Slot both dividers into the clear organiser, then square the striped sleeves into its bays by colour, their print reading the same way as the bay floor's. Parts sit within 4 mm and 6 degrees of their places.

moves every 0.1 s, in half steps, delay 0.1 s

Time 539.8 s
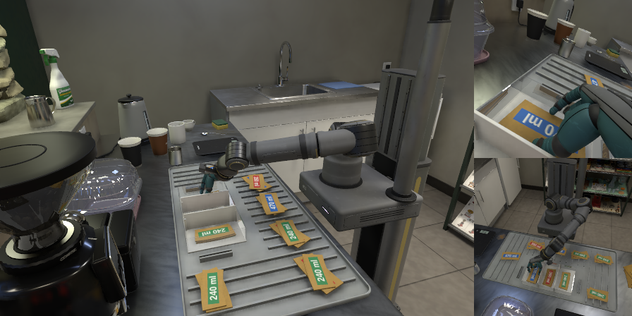C524 R470619453459591489476501597028t513512604i513567605m505538553e575566428

R499498502501500494500t500502500i500498500m500500505
Rt500498500i499501500m500499508
Rm500499507
Rt500497500
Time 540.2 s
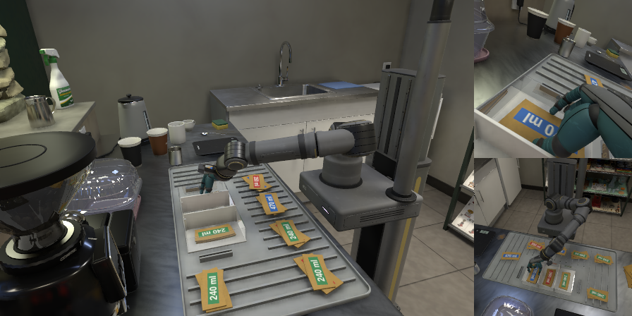C524 R470619453461592489476501597028t513512604i513568605m505537558e574566429

Rt500499500m500500502
R499500502
hold
R499492502
R499474502
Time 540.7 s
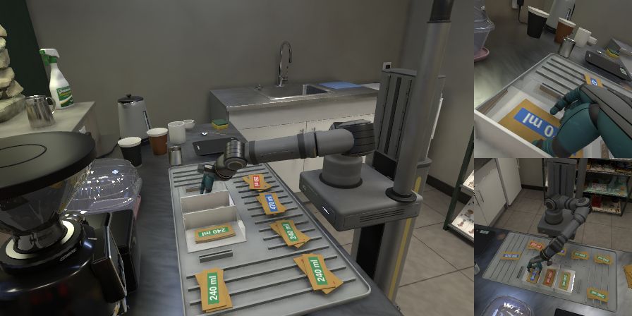C524 R470619453462592489476501597030t513510604i512568605m505536562e574566429

R501452498500494500500
R501434489500486500500
R507432463500472500500
R511440424500456500500
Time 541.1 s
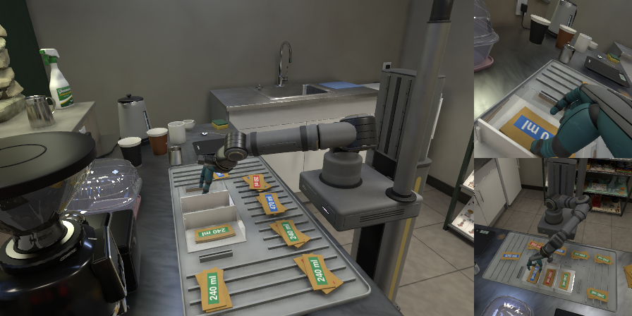C524 R470611451462592487471501596029t513510604i512568605m505536562e575562430

R517460388500444500500t500501500i500499500
R520478367500438500500t500506500i501494500m500500499
R523492357499434502500t500510499i501490499m500500497
R522498354497434501500t500501500i500499500m500500501
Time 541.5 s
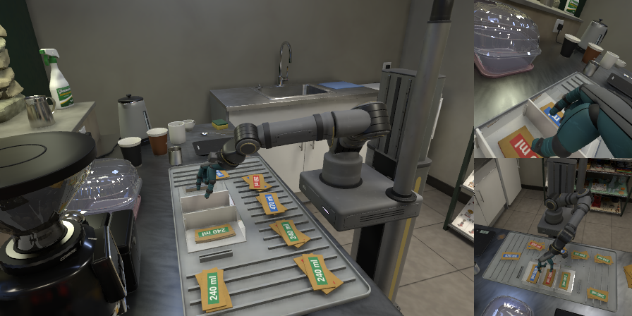C524 R473605432468592477442501582024t513514605i513565605m505536562e582556432

R522498352497434501500m500500501
R522498352498434499500
R522502352498432499500
R521510353498432499500
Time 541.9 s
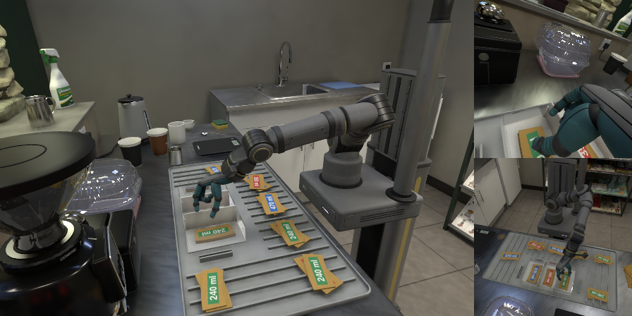C524 R477605406480592466415501553024t513514604i513565605m505536562e585552434

R521520356497434501500
R518532363497436501500
R517540376497440501500
R514544393497448501500
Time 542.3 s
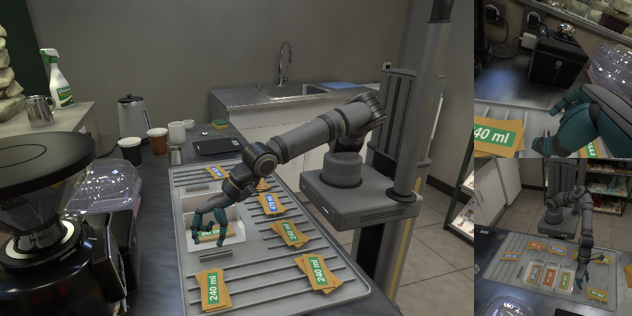C524 R481609381494592461401501517025t513514604i513565605m505536562e579551435

R511540415497456501500
R507534435498466499500e463532493
R503524458498476499500e476528493
R501516478
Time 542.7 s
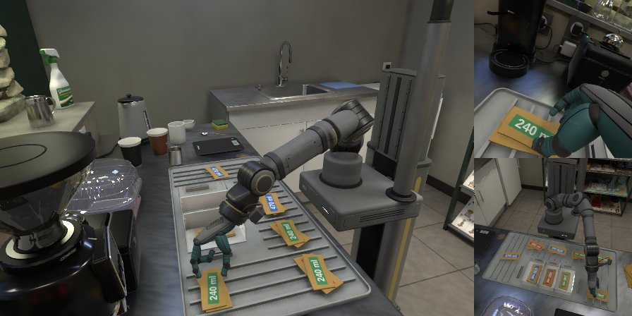C524 R484616366504592460400501492025t513514604i513565605m505536562e571556434

R499506493
hold
hold
hold
hold
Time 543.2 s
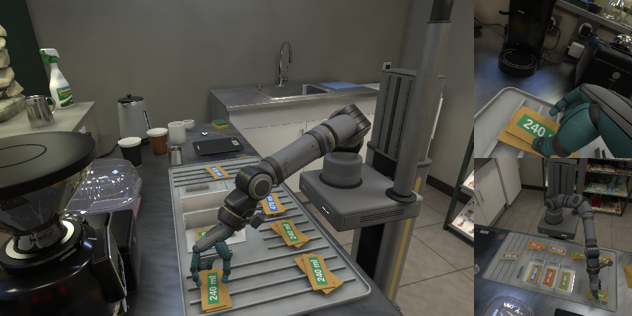C524 R484617364506591460401501488025t513514604i513565605m505536562e570558433

R501508503
R501516503
R501520503
R501516503e507512492
R499510502499500502500
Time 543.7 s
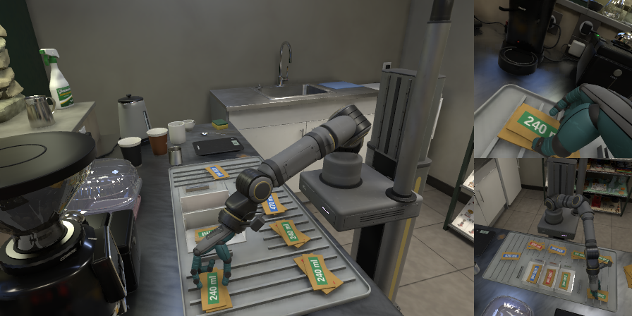C524 R484619365506591460401501488025t513514604i513565605m505536562e570559433

Rt500502500i500498500
R499502502497500501500t500505500i500495500
R499502502494500499500t501509499i501491499m500500498
R501502503492500498500t500511498i501490498m500500497e502496501
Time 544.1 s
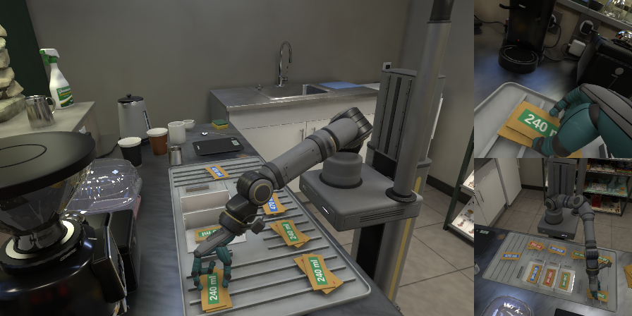C524 R484620365505591459401500488024t513514605i513565605m505536562e571560432

R501504503492500498500t500510498i501490498e503498499
R501504503492500498500m500500497e503498499
R499504502492500498500e502498501
R499504502492500498500m500500497e502498501
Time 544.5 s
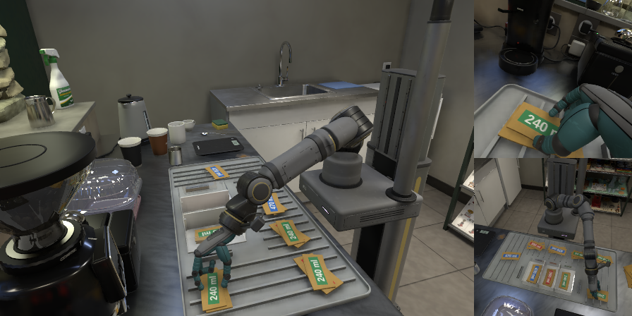C524 R484620365506589455401501488021t513516604i513563605m505536559e571559432

R499502502492500498500e502498501
R499498502494500499500e503500499
R499492502m500500498e505500498
R499482502e508500498
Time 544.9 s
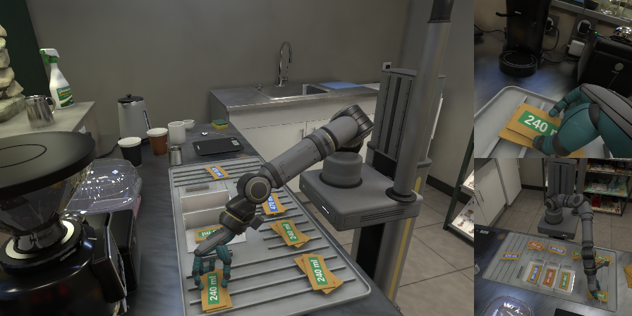C524 R484620365506587451401501488021t513516604i513563605m505536556e571559433

R499476502t500507499i500493499m500500498e508500498
R499480502t500504500i500496500m500501499
R499488502m500501501
hold
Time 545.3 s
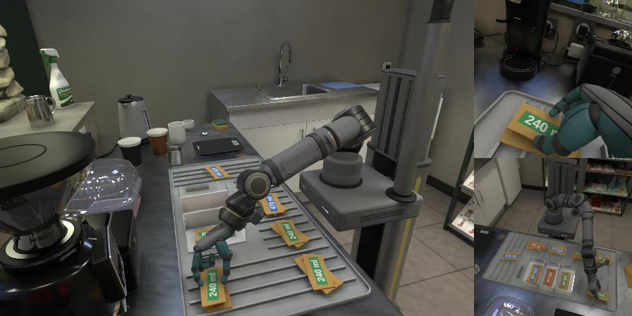C524 R484617365507587451401501488021t513516604i512563605m505537554e572559432

Rm500500502
hold
hold
R499488513501484503500
R497476526503468506500e486474520
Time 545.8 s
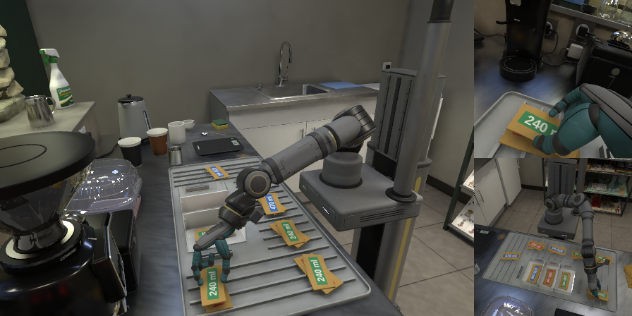C524 R484617365507587451401501488022t513516605i512563606m505537556e573558432

R494464540508452511500e482470524
R495458545508442514500e476472526
R495456550508436514500e472478525
R494456552508434514500t500505499i500495499m500500501e466484524
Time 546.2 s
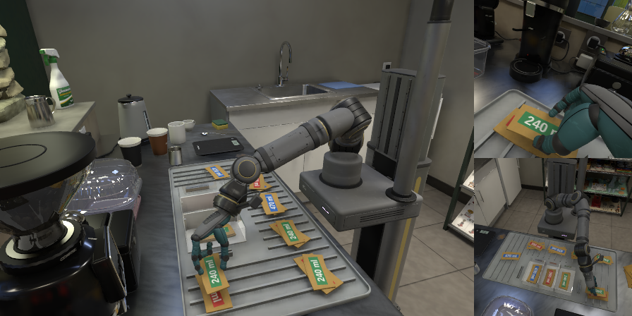C524 R484612370513589456406497465021t513516605i513563606m505537556e570554436

R495460554510434515500t500506499i501494499
R494462556510434515500t500507499i501493499m500500499
R493470561510434515500t500508499i501492499m500500498e454502525
R494474563509434512500t501509498i501491498e452512521
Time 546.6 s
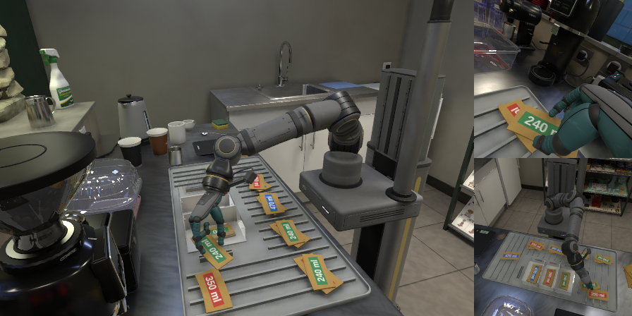C524 R483605379520593468427492432021t513516605i513563606m505537557e564551440

R496482564509434512500t501510498i501490498m500500498
R495486566509434512500
R495490566510434515500m500501498e450528520
R497494567510434515500
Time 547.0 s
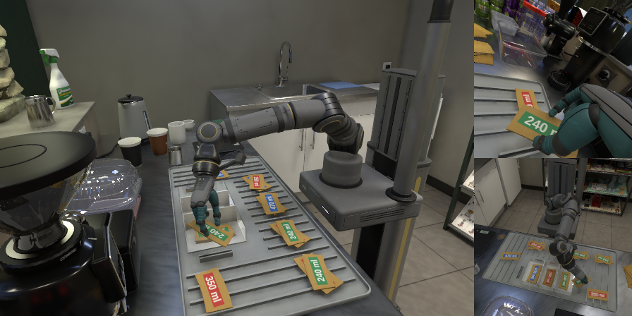C524 R483602390522596482459492409022t513516605i513563605m505537554e556553444

R498498565510434515500
R498498565509436512500
R498500561509442512500
R498500552508450509500
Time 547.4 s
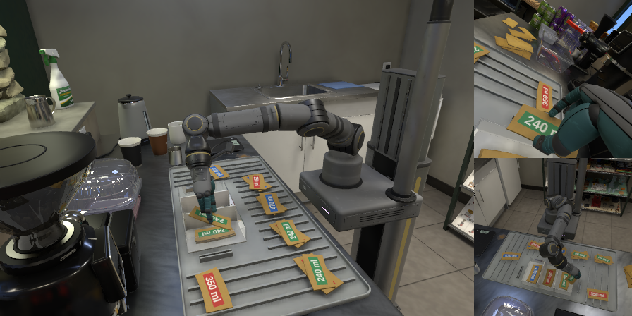C524 R482601401517598495498496400022t513516605i513563605m505538553e548558448

R500500541505460507500t501509499i501492499
R499498530504472505500t500506499i500495499m500499501
R499498518503484502500t500504499i500496499m500499502
Rm500499503
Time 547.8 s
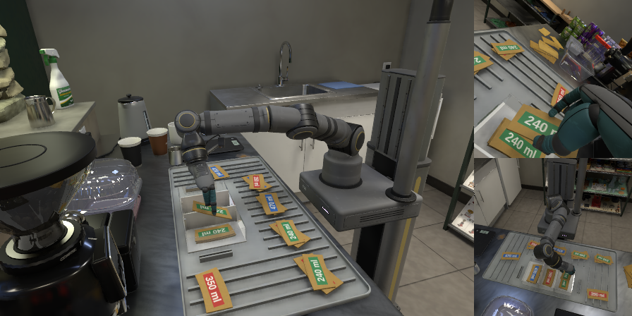C524 R482601409512599503523500403022t513516605i513563605m505538553e542561452

hold
Rm500500502
hold
hold
R505522503497498501500
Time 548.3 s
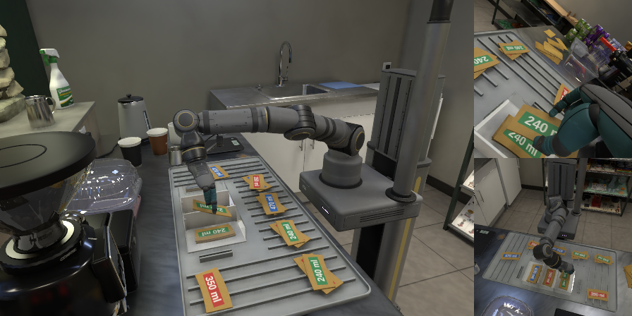C524 R482601410512599504526501404022t513516604i513563605m505537556e541562453

R511546504
R510566503
R505572503
R497566501
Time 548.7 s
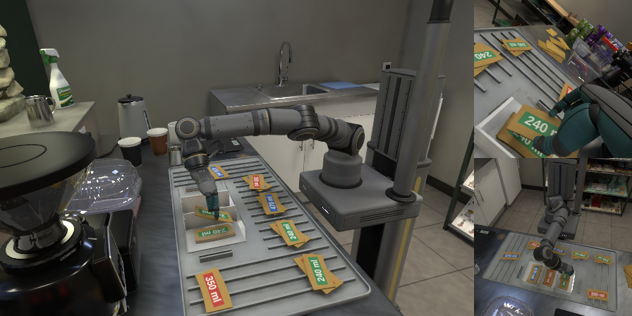C524 R483607410512599503527500404022t513516604i513563605m505537557e544561450

R493554501
R494536499
R496522500
R497510501
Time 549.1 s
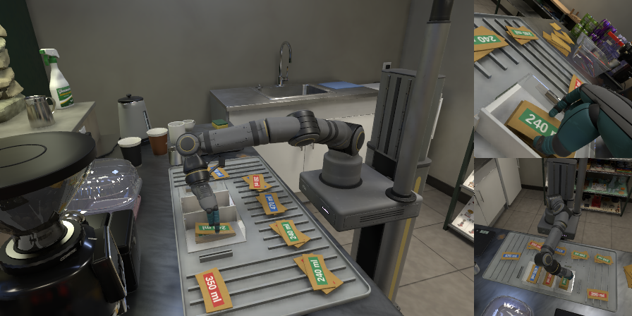C524 R482617410512599504527500404022t513516604i513563605m505537557e543565448

R499504502499500502500
R501500503500500504500t500503500i500498500m500500502
R501498503499498506500t499500500i500501500m500499504
Rt500498500i500502500m500500505
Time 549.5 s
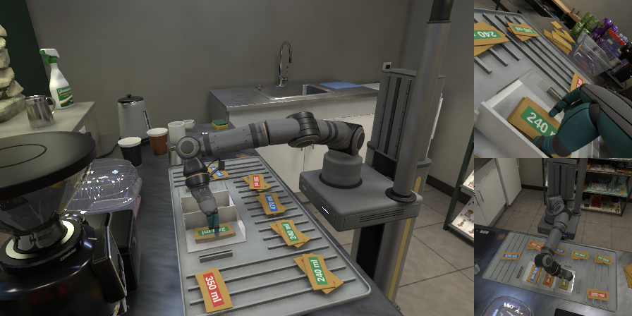C524 R482619410511599503527500404022t513516604i513563605m505537557e543565448

Rt500497500i500502500m500500504
hold
hold
hold
R501482503
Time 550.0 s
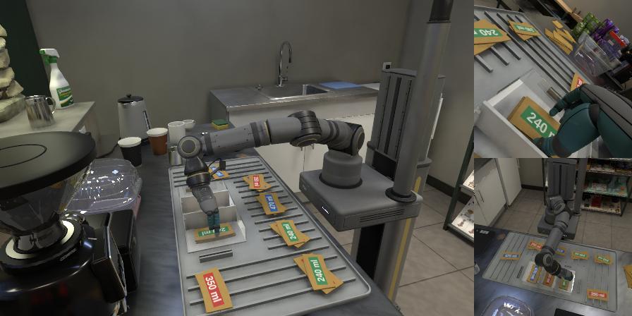C524 R482619410509600503528500404025t513513604i513565605m505537562e544565448

R500466500500502500500
R501450498498512499500
R499446493496524495500
R499446477496540491500
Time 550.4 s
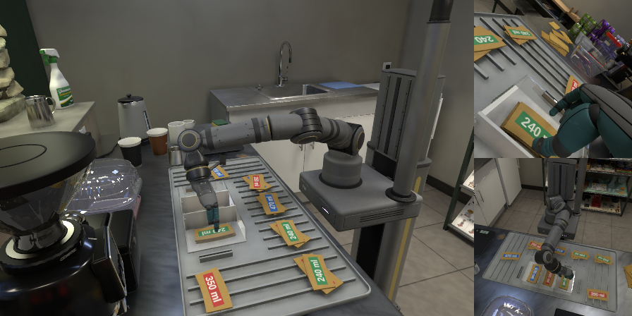C524 R482613410509600502524500403025t513513604i513565605m505537562e545563448

R501452457493552487500t500498500i500503500
R502464439493560487500
R503476430492566486500i500502500
R503492426492566486500
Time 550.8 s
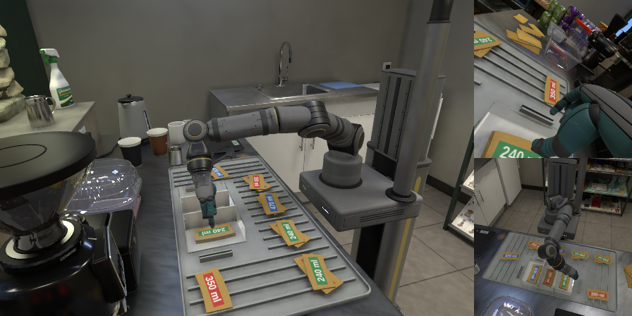C524 R482606402516599495494496400028t513512604i513567605m505537562e549558446

R502502423492566486500
R504512424492566486500
R504520424492568486500
R505528427493568487500
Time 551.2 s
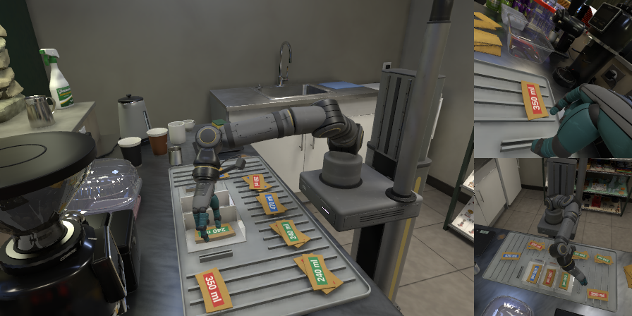C524 R483606388520597484456494411028t513511604i513567605m505537562e557556441

R504532429493566487500
R503534430493566487500
R503536433492564486500
R505534438492560489500
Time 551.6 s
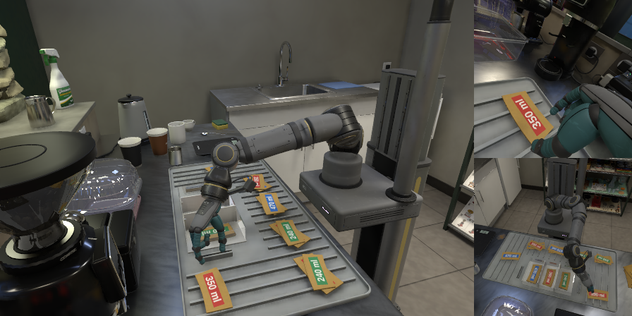C524 R484612375520594472424497435028t513511604i513567605m505537562e564559435

R504530447493552492500
R505524459495540493500
R503516470496530495500
R500510484
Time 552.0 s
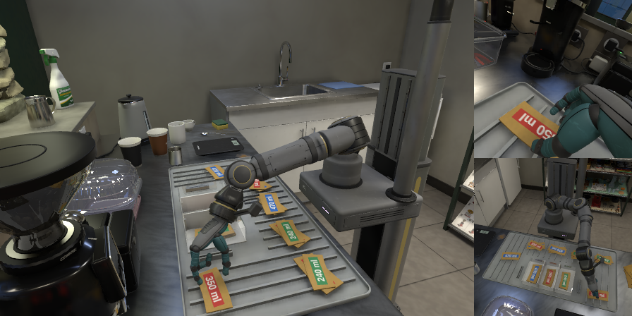C524 R484617366516592464408500460028t513511604i513567605m505537562e570564431

R500504491498508499500
R498500499
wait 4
R500500504
hold
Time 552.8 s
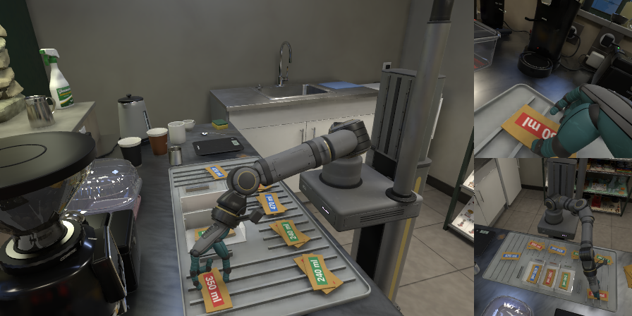C524 R484618364514591462406500465028t513511604i513567605m505537562e571566429

hold
hold
R497506501501500498500
R497514501
R497520501
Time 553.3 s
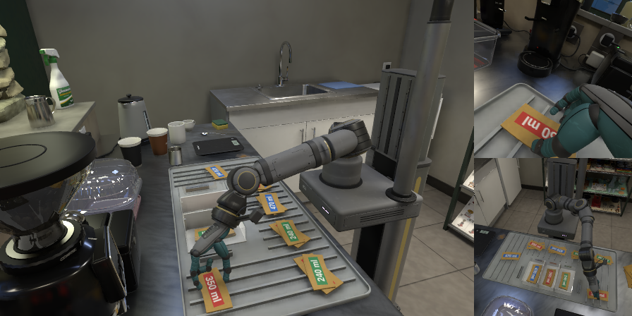C524 R484618365514591462406500465028t513511604i513567605m505537562e571566429

R497516501
R500510500
R500504500498500499500t500502500i500498500
R499502502497500498500t500505500i500496500
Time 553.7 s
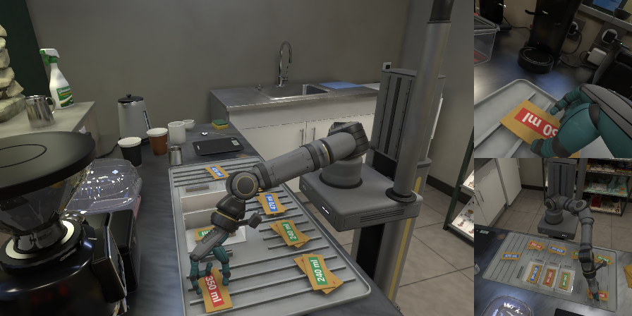C524 R484621365515592463406501465029t513511604i513567605m505537562e570568429

R499502502495500497500t501509499i501492499m500500497
R499502502493500496500t501511499i501490499
R499502502492500498500
R499502502490500497500t500510499m500500497
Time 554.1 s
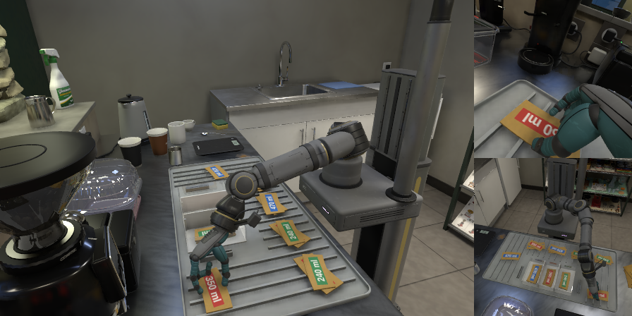C524 R484621365516590460406501465025t513513604i513565605m505537560e569567430

R499502502490500497500
R499502502491500495500m500500497
R498502503493500496500
R499498502495500497500m500500497
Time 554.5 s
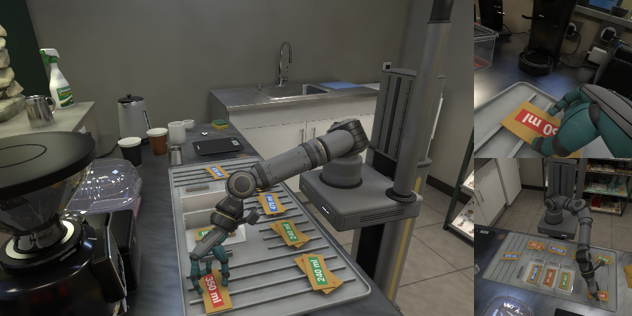C524 R484621364517588456406501465025t513514605i513565605m505537557e569566430

R499492502
R499482502
R499474502t500506499i500494499m500501498
R501478503t500504500i500497500m500501500
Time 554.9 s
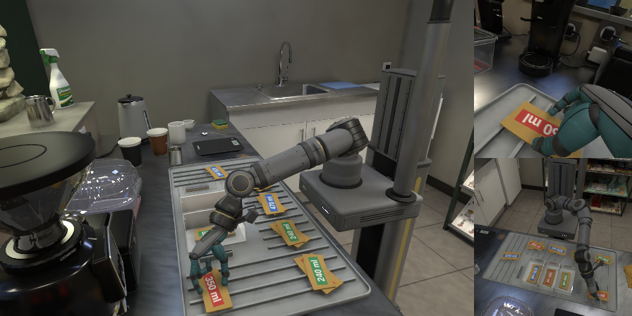C524 R484620364518587454406501465025t513514605i513565605m505537554e569565430

Rm500500501
Rm500499502
Rm500499502
hold
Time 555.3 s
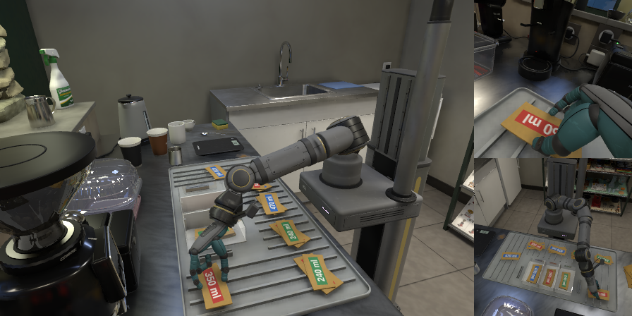C524 R484617365518587454406501465025t513514605i513566605m505537556e569564431

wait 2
R497484521500516500500
R496470544501534498500
R494456568503552499500
R493450581504564497500t500504499i500496499m500500501
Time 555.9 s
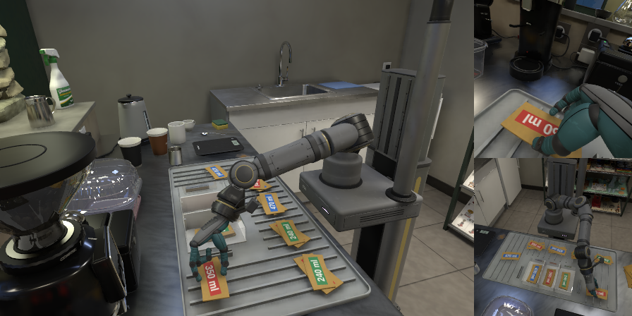C524 R483614369513587452403502476025t513514605i513566605m505537556e572563431

R492452592504570497500t500505499i500495499
R492458599505572498500t500506499i500494499m500501499
R492468603505574498500t501507499i501493500
R492478603504574500500t500508499i501492499m500500498
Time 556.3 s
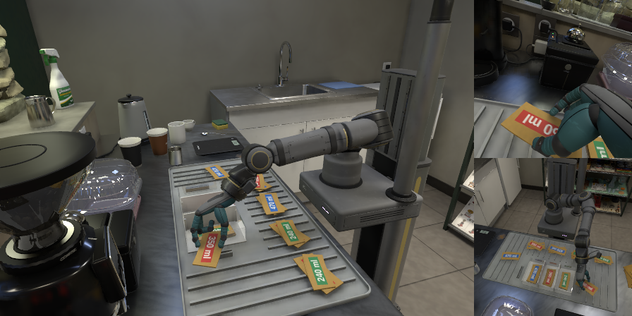C524 R482607384495588452401503516025t513514605i512566605m505537556e583560429

R489486604504574500500t500509499i501491499m500500498e533530486
R489494604505574498500e517522491
R488496606505574498500m500501498e505510496
R488500606505574498500e494504499
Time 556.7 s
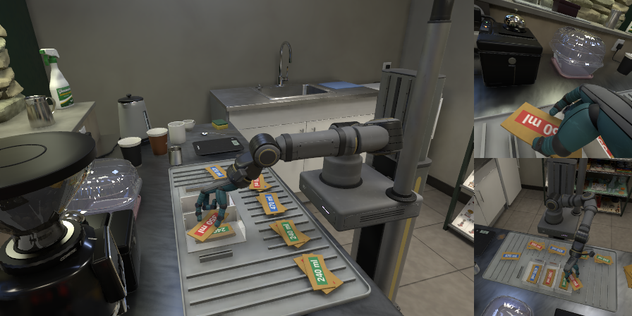C524 R480605402477589460417503555025t513514605i513566605m505537554e590564427

R488500606505574498500e485506498
R488500603505572498500e473504499
R489500597505566498500e468504500
R489500585505558498500e464498503
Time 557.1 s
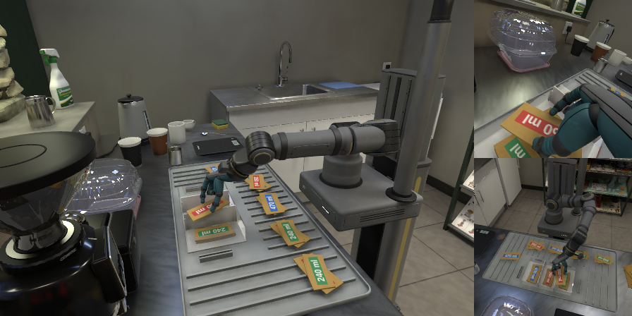C524 R478605419464590475447502585025t513514605i513566605m505538553e588565427

R492500567503546499500e467500502
R493498549503534499500t501508499i501492499
R496500528501520498500t500504499i500496499m500500501
Rt500503499m500499502
